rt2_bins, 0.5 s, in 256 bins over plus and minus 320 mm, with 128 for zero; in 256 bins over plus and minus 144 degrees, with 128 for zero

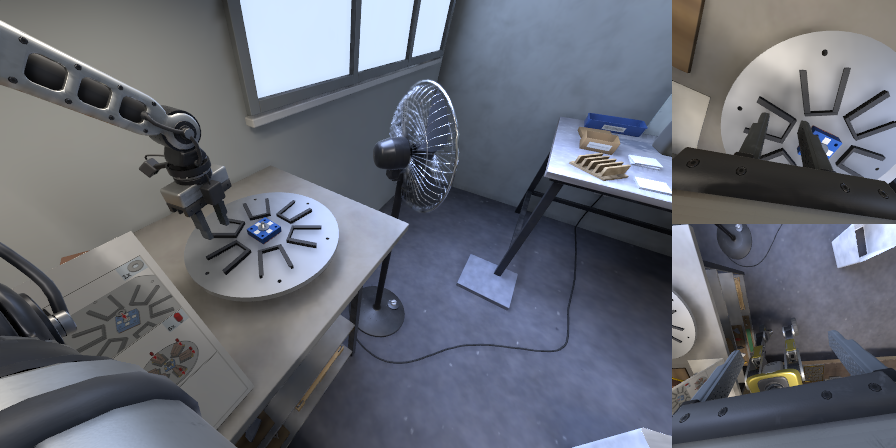R 375 -149 1286, 0 0 -100, 0 -100 0, 110. L 347 457 1000, 1 0 -100, 100 9 1, 38. Base. Head 28 41. Camera 114 40 1351, 67 36 -65, 47 -88 0

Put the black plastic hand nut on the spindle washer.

0 128 128 128 128 128 128 0 77 158 121 128 128 148 167 128 128 128 128 128
